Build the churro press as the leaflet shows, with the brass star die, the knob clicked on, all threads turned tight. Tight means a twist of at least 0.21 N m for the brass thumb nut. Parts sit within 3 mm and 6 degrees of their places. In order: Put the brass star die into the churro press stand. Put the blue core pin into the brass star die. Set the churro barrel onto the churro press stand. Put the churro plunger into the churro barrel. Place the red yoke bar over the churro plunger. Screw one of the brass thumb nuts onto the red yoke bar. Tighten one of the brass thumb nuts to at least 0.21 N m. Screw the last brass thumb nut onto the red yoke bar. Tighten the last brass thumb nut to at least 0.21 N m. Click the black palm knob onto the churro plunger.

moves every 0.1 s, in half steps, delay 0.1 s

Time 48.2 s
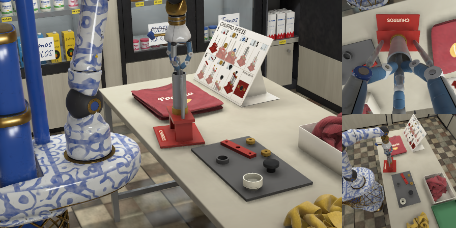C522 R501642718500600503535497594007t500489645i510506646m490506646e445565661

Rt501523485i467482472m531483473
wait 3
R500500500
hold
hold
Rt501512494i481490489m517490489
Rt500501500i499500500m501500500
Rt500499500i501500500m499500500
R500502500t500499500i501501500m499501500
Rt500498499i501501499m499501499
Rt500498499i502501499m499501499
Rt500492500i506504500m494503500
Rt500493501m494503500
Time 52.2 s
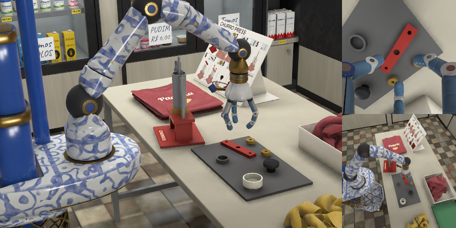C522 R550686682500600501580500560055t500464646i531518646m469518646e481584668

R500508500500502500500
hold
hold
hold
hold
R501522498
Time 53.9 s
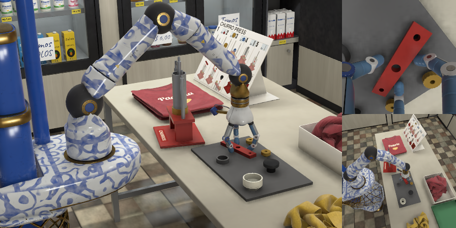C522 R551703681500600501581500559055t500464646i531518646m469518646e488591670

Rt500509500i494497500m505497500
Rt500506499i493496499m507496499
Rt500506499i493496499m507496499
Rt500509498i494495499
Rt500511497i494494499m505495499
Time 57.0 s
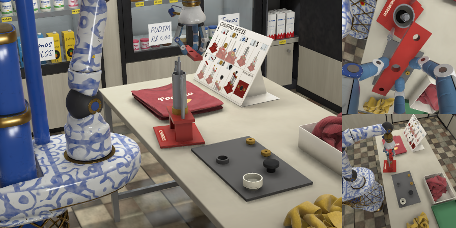C522 R508624705501600500597499526037t500474647i522514647m477515648e443564658

R410494553500508503500
R410502550502508501500
R419510545502508501500
R445522529500508503500
R470528517500506503500
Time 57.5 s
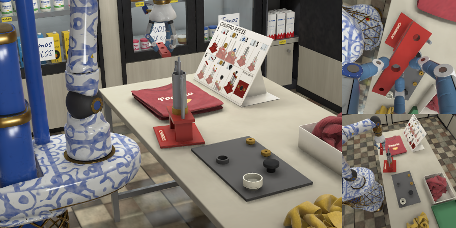C522 R487626717500600500598500518037t500474647i522514647m477515648e436563655

R489518507
hold
R500500500
hold
R504500501
R523498501
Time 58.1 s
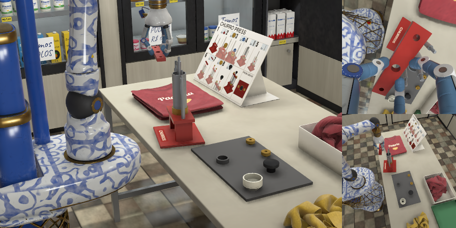C522 R486629718499600500599501517037t500474647i522514647m477515648e436563655

R544498500498502499500
R560498500
R564500501498500499500
R557506500
R543514499
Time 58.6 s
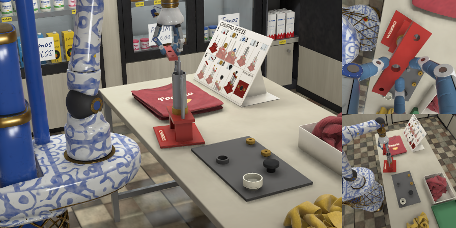C522 R499628718500600499599501517037t500474647i522514647m477515648e444565662

R521520499
R507522501
R500522500
R498520499
R500510500
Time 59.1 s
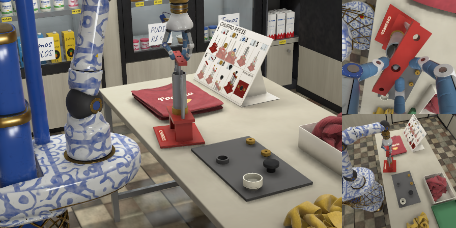C522 R503634718500600499599500516037t500474647i522514647m477515648e445566663

hold
hold
R497504500
R496512502
R499516502
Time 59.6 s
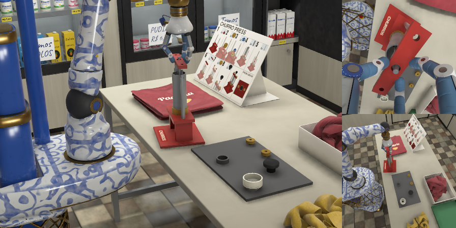C522 R503637719500600499599500517037t500474647i522514647m477515648e445566664

R500516500
R498510499
hold
hold
hold
R500506500
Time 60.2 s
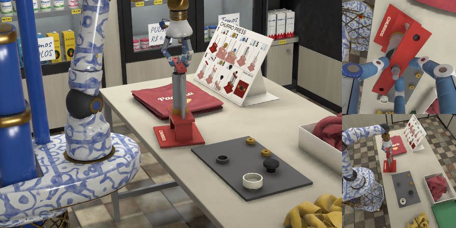C522 R503639719500600499599500517037t500474647i522514647m477515648e445566664

R500514500
R500518500
R500518500
R500516500
R500514500
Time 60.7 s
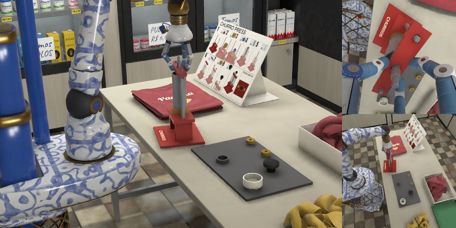C522 R503644719500600499599500516037t500474647i522514647m477515648e446566664

R500508500
hold
hold
Rt500501500i500498500m501498499
Ri500499500m500499500
Rt500500499i501500500m499500500
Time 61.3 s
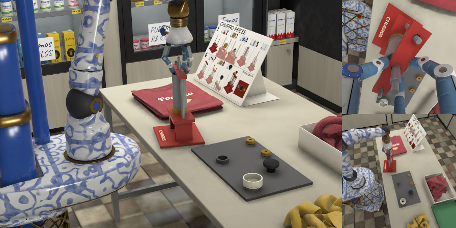C522 R503645719500600499599500516038t500472648i522515647m477515648e446566665

Rt500500499i501500500m499500500
Rt500499500i502501500m498501500
Rt500498500i502501500m497501500
Rt500495499i505502499m494503499
Rt500491499i509504499m491504499
Rt500493499i507503499m493503499
Rm496501499
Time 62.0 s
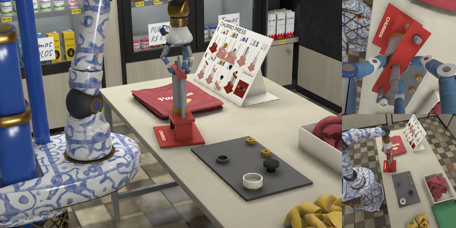C522 R503645719500600499599500516054t500464647i529518647m470519647e446566665

Ri502500500
Rt500501500m500499500
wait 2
R501478498498490499500t500505500i496497500m505497500
R501454498500480500500
R501440498500472500500t500505500i496497500m505497500
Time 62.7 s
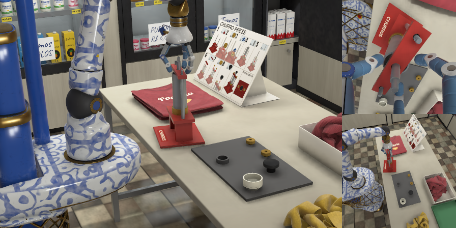C522 R503642719501600499598500522053t500466646i531517647m470517647e445566664

R507436498500466500500t500501500i499500500m501499500
R514450496499464502500t500505499i493497498m507496498
R520470491499464502500t500502500i498499500m502499500
R531494487499464502500t500504499i495497498m506497498
R538516482500464500500t500508497i490494496m511494496
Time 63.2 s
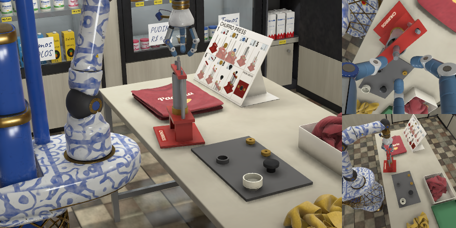C522 R507629717501600499586500552041t500471646i525515646m476514646e447566664

R546538479500462500500t500499501i501500501m499501501
R550552477500462500500
R554558475500464500500t500495502e527512517
R554560475500464500500
R553560474500464500500i501501500
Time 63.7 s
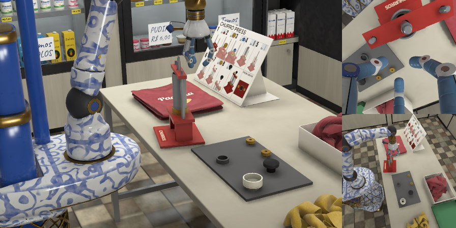C522 R520641711500600499563500578041t500471647i525514647m476514647e455569667

R556560473500464500500
R554560475501462498500
R553560477501462498500
R554562475501464498500
R554560475501464498500
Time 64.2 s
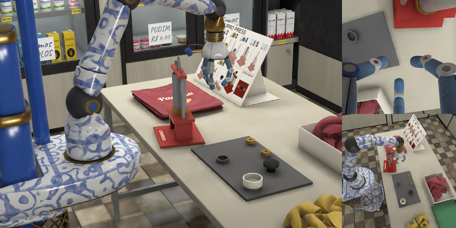C522 R535658704500600500532500595042t500470647i526515647m475515647e467575669

R553560474501464498500
R554560475501464498500
R554560475500464500500
R554560475501464498500
R553560477501464498500
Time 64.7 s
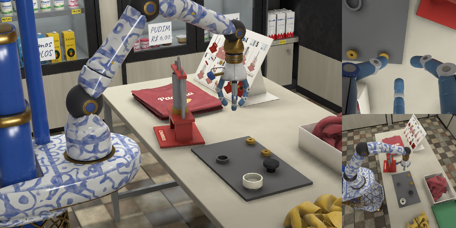C522 R550675697499600500497500600042t500470647i526515647m475515647e482585669

R550558477501464498500
R542548480500472497500
R530532486500480497500
R515516494
hold
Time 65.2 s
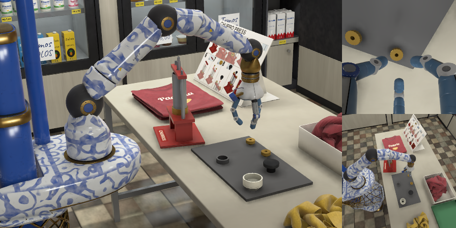C522 R561687692500600501471499596042t500470647i526515647m475515647e491593668

hold
R500498500500500500500
hold
hold
R498522499
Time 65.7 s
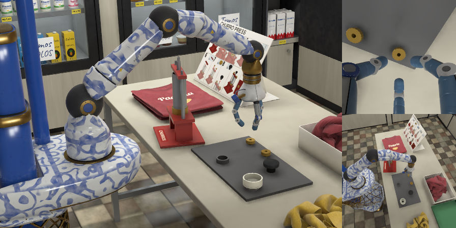C522 R562687692500600501471499596042t500470647i526515647m475515647e491593668

R500544497
R500552497
R498550499
R499542502
R500532500
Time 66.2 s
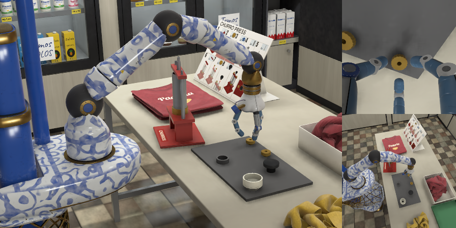C522 R561699692500600500471499596042t500470647i526515647m475515647e495598668

R500516500
hold
hold
Rt500503500i498499500m503498500
Rt500505500i496498500m505497500
Rt500505500
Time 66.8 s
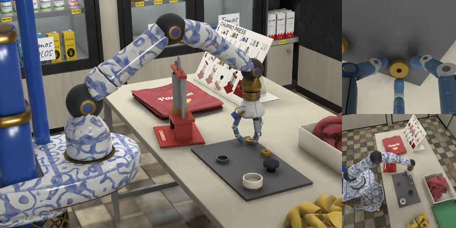C522 R562702692500600501471499596040t500472647i525514647m476514647e496599669

Rt500505500i496498500m505497500
Rt500505500i496497500m505497500
Rt500505500i496497500m505497499
Rt500501500i496497500m501499499
Rt500503498i496498498m505497497
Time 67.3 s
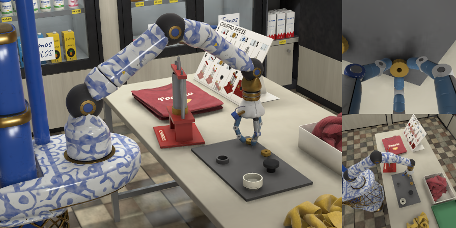C522 R562702692500600501471499596028t500478647i520511647m481511647e496599669

Rt500509496i490494495m512493494
Rt500511495i487493493m515491493
Ri488493494
hold
hold
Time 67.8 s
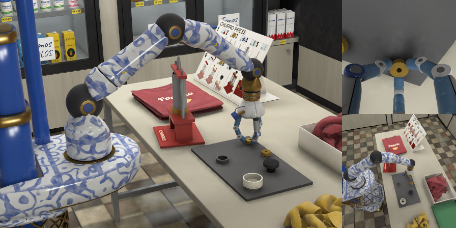C522 R562702692500600501471499596026t500479646i519511646m482510647e496599669

R500476500500490500500
R497450500500482500500
R491424505500474500500
R485410511500466500500t500511496i488493494m514492493
R476406516500462500500t500512495i486492493m516491492
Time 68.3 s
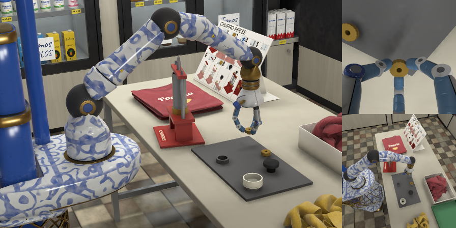C522 R560687693500600501453500588026t500479646i519511646m482510647e491592666

R467410522500462500500t500514494i484491492m518490491
R457414530500462500500i483490491m518489490
R449420533500462500500
R438426540500462503500
R432428545500462503500
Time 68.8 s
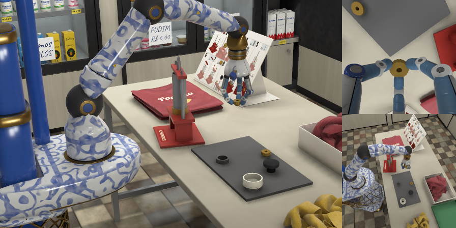C522 R547664701501600501425500566025t500479646i519511646m482510646e478580664

R431430546499462502500
R428430547499462502500
R428432547499462502500
R426430548502462501500
R429430548502462501500
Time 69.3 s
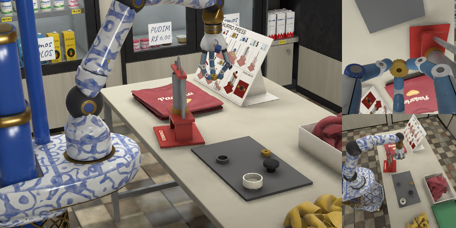C522 R527646714501600501406500535025t500479646i519511646m482510646e465572664

R431430546499462502500
R429430548499462502500
R428432547500462503500
R432438545502462501500
R436450543502462501500
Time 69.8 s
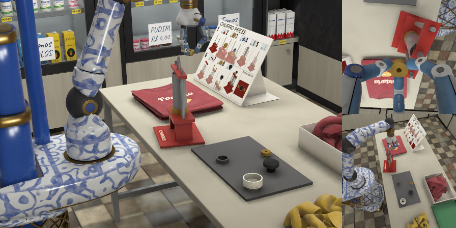C522 R508627727501600501400501499025t500479646i519511646m482510646e456569664

R448478535499462502500
R460506527499464502500
R476530516502470501500
R489536507502478501500
R497524500500488500500
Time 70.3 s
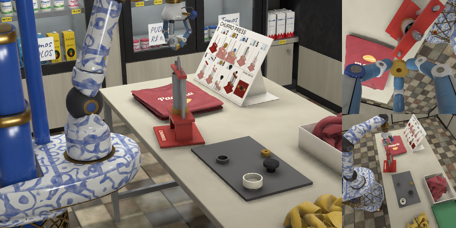C522 R499629733500600501405500470025t500479646i518511646m482510646e454568665

hold
hold
Rm518491491
R500500500
R501510498
